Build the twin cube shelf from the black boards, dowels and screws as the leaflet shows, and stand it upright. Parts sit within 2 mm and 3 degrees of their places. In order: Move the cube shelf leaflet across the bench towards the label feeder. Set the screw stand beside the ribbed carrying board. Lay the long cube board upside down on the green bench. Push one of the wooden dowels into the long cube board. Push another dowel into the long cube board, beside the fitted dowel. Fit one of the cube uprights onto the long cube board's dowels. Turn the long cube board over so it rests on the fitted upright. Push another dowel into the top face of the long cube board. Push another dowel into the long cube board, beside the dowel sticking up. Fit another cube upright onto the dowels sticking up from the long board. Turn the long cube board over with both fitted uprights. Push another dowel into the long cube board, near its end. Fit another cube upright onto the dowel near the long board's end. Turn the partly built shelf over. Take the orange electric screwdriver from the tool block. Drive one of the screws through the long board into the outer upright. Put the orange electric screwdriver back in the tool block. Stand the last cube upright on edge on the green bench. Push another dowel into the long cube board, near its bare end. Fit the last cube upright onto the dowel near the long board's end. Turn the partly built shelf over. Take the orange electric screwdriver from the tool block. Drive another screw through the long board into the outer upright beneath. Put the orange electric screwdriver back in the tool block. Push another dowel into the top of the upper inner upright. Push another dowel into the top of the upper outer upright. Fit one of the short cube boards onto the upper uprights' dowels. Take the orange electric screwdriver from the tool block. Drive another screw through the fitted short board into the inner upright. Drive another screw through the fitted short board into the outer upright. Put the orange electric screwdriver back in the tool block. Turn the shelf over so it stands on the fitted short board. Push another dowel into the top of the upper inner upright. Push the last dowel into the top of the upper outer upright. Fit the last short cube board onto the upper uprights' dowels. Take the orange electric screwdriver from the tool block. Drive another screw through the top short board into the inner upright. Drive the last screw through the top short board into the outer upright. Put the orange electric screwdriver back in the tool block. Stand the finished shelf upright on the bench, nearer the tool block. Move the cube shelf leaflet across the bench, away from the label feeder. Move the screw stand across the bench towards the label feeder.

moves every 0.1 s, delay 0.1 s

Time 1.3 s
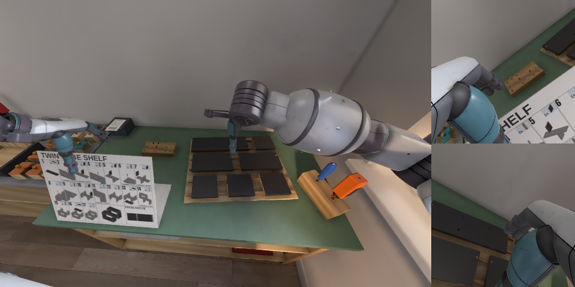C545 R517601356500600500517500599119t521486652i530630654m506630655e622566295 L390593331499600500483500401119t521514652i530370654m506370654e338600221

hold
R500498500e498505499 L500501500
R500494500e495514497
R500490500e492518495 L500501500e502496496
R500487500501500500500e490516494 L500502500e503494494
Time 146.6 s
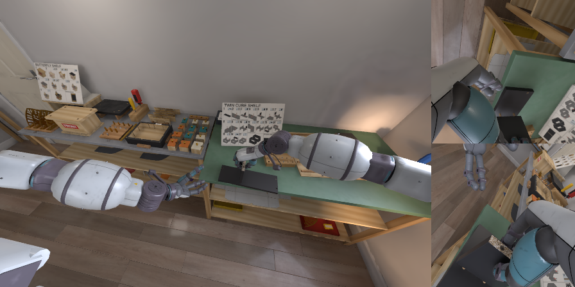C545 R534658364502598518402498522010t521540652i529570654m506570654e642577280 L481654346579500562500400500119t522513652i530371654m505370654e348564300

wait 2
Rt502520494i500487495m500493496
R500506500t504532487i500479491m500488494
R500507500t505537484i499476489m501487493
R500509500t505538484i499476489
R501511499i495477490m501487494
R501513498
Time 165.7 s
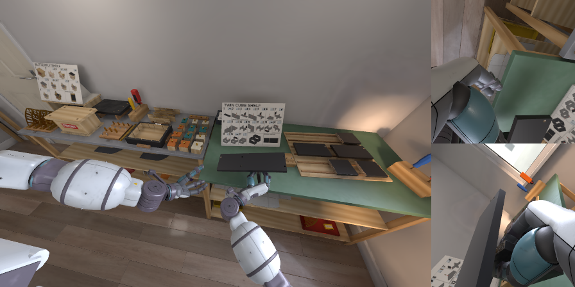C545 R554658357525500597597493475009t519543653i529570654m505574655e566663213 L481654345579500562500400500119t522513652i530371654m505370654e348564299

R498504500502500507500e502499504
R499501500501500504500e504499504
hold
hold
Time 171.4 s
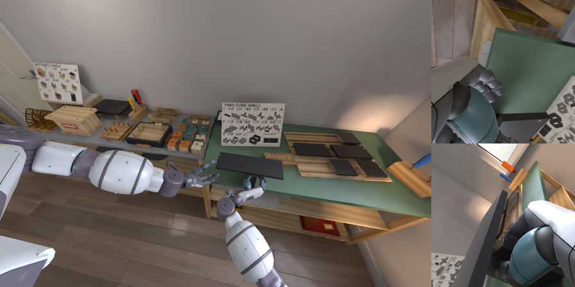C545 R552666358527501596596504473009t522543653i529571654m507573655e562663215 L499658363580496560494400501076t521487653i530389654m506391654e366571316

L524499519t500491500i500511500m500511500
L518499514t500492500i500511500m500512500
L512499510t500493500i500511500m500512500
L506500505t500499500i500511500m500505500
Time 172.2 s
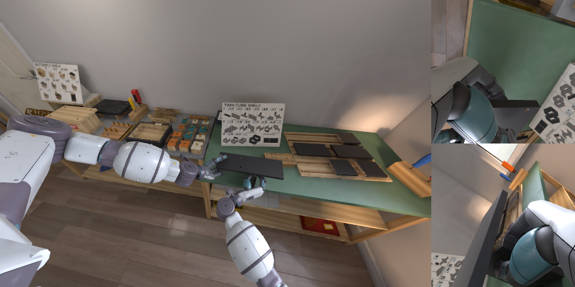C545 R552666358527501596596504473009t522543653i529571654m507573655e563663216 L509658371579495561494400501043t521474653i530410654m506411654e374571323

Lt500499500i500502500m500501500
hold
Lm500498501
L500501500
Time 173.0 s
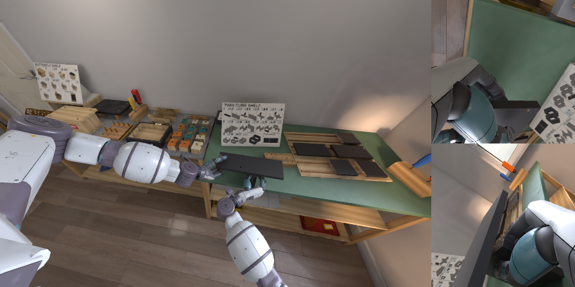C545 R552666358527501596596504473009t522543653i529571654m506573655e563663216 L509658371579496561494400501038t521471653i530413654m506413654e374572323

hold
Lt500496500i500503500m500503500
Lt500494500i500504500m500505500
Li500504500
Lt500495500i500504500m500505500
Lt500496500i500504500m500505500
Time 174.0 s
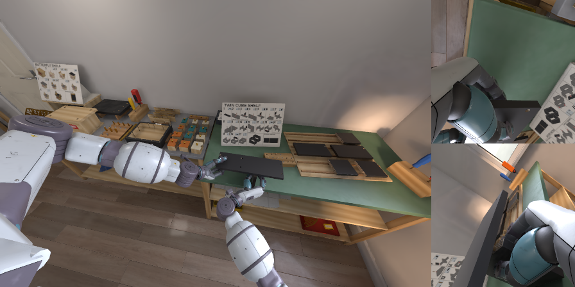C545 R552666358527501596596504473009t522543653i529571654m506573655e563663216 L509658371579496561494400501018t522461653i530422654m506424654e374572323

Lt500501500i500504500m500505500
Li500504500m500505500
Li500505500m500500499
Li500505500m500499500
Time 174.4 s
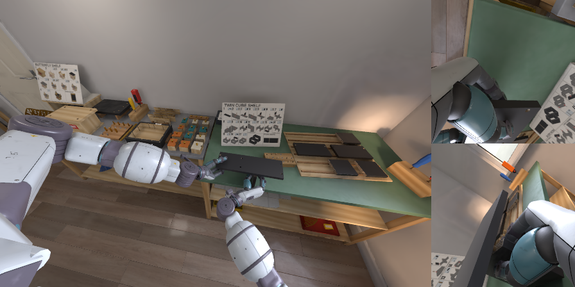C545 R552666358527501596596504473009t522543653i529571654m506573655e563663216 L509658371579496561494400501014t521463654i529426655m506429655e374572323

Li500505500
Li500503500
Lt501483496i500508497m500505498
Lt503468488i500517492m501510495
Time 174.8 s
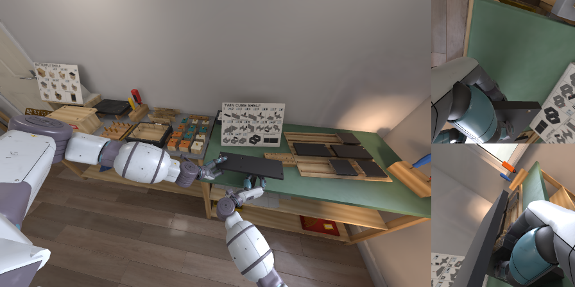C545 R552666358527501596596504473009t522543653i529571654m506573655e563663216 L509658371579496561494400501014t521463654i530430655m506427655e374572323

Lt505457481i499525487m501513493
Lt505460482m501512494
Li498527487m500513494
hold
hold
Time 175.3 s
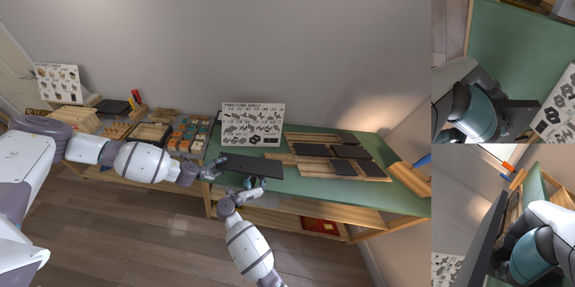C545 R552666358527501596596504473009t522543653i529571654m506573655e563663216 L509658371579496561494400501008t522459653i530430654m505429654e374572323

hold
hold
Rt505517495i500491497m500491497 L501499499500500501500
R500501500500500500500t500499500i500499500m500499500 L503498499500500503500e507489508
Ri500501500m500501500 L504496500500501503500e509487510
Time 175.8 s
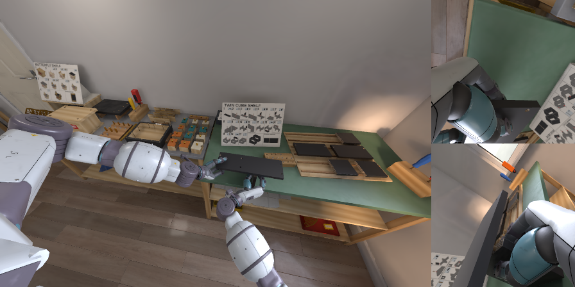C545 R552666358527501596596503473010t522542653i529571654m506573655e563663216 L509658371579496561495400501008t521459653i529430654m505429654e374571324

R500500500 L505496500501501503500
R499500498t500500499i500500499m500500499 L505497500501500503500
R498499494t500499500i500500499m500500499 L505496499500500503500
R496500485t500495500i500503499m500503499e502500490
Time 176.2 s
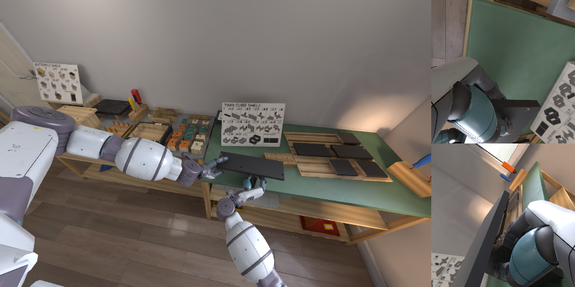C545 R552666357527501596596503473014t522541653i529575655m506576655e563663215 L510656371580499561499400500008t521459653i529430654m505430654e377567326

R493500477501500500500t500492501i500507500m500507499e503499483
R490500468t500490500i500512499m500511498e502499476 L501500500
R490499464t500489500i500515500m500513499e502499472
R491500464t500489500i500512500m500511500e502499471
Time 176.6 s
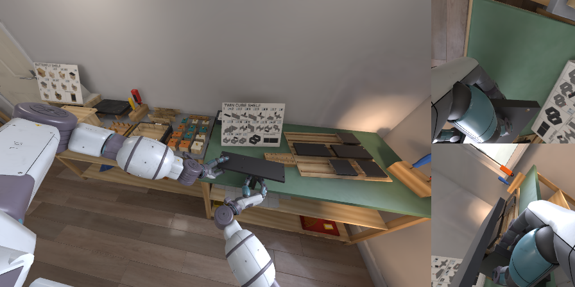C545 R548666345527501596596504473036t521531653i530587654m506588654e564663205 L511656371580500560500400500008t521458653i529430654m505430654e379565328

R492499468t500492500i500506501m500506501e501498475
R493500476e501498481
R496500484e501498488
R498501492
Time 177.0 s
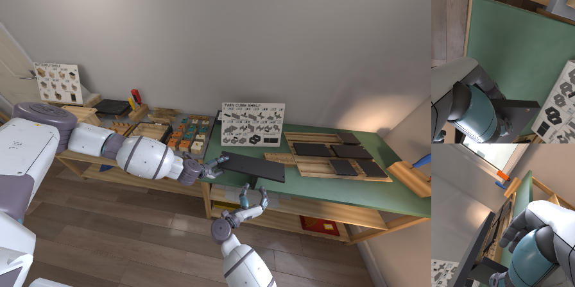C545 R546666335527500596596504473050t521523653i530593655m506594654e564662198 L511656371580500560500400500008t521458653i529430654m505430654e379565328

hold
hold
hold
hold
Re491500494
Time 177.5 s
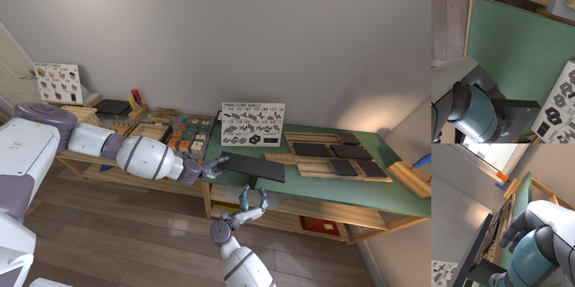C545 R545666333527500596596504473050t521523653i530593655m506594654e564662196 L511656371580500560500400500008t521458653i529430654m505430654e379565328

Re482500488
Re476500485
R500498499t500503500i500497500m500497500e481500486
R500494496499499498500t500505500i500494500m500495500e493499489
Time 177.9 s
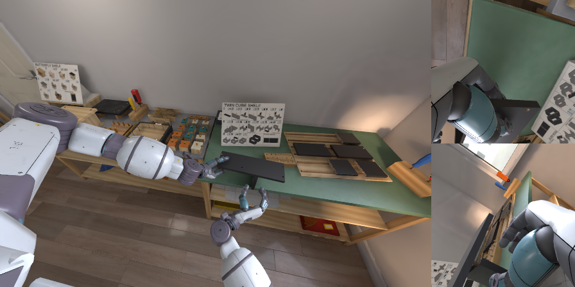C545 R545666334527500596596504473050t521523653i530593655m506594654e558662193 L511656371580500560500400500008t521458653i529430654m505430654e379565328

R502488494499497495500t500505500m500495500
R504481491498494492500t500504500i500494500m500495500
R509475489497491489500t500503500i500494500m500495500
R514471489496489488500t500503500i500494500m500495500
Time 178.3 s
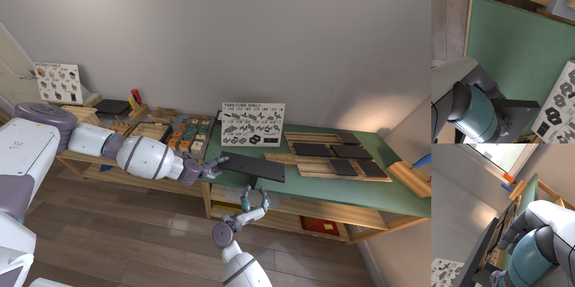C545 R546660331522501598598495478038t521528653i529586655m506587654e564660186 L511656371580500560500400500008t521458653i529430654m505430654e379565328

R520471491496488488500t500503500i500494500m500495500 Lt504461483
R525474496496486488500t500504500i500494500m500495500e562481486
R528478499496485488500t500504500i500494500m500495500e569476490
R531480502496485489500t500504500i500494500m500495500e571471493
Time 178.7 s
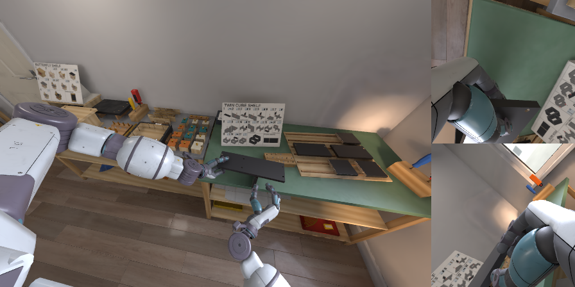C545 R553650328507505600598480494029t522531653i529579655m506582654e580655180 L511656371580500560500400500008t521458653i529430654m505430654e379565328

R533481504496484490500t500504500i500494500m500495500
R534483506496484490500t500504500i500494500m500495500
R534485508495484490500t500504500i500494500m500495500
R534486509495484490500t500505500i500493500m500495500
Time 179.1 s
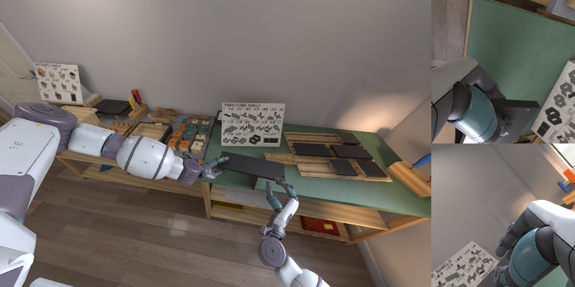C545 R564643330486511598592466518018t522536653i529572655m506576655e609642178 L511656371580500560500400500008t521458653i529430654m505430654e379565328

R535486510496484489500t500505500i500494500m500495500
R535487510496484489500t499505500m500495500
R534489511495484489500t499505500m500495500
R533490512495485489500t500505500m500495500
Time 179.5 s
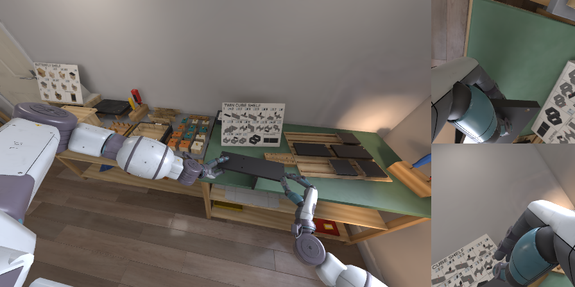C545 R578637333466521592579454540006t522542653i529565655m506570655e636620181 L511656371580500560500400500008t521458653i529430654m505430654e379565328

R531490513495485489500t500505500
R529490513495485489500t500505500
R528491513495485488500t500505500
R525493512495486487500t500502499i500498499m500499499
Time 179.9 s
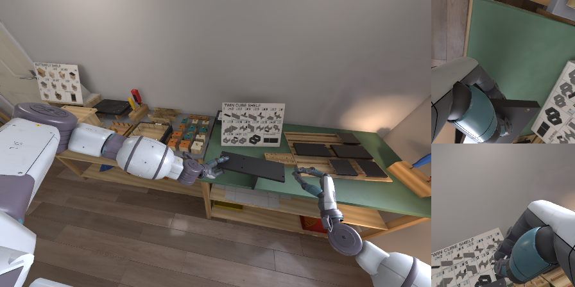C545 R590634338451534581561447559000t521547653i529565655m506565655e654596187 L511656371580500560500400500008t521458653i529430654m505430654e379565328

R523493513495487487500t501512496i500491496m500496498
R520493513494488487500t502519493i500486494m501493497
R517494512493488487500t501512496i500492497m500497499
R513495512493489486500t501503499i499497499m500501501
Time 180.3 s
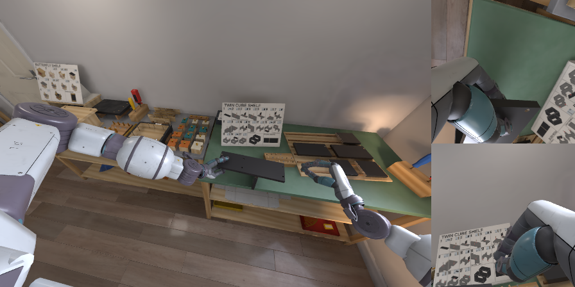C545 R599632343445549568538442573000t521551652i530563654m506562653e662578193 L511656371580500560500400500008t521458653i529430654m505430654e379565328

R510496512493490486500t500499500i499499500
R505497511492491485500i500499499
R501497511492491485500m500501500
R496498510491492485500e494524503
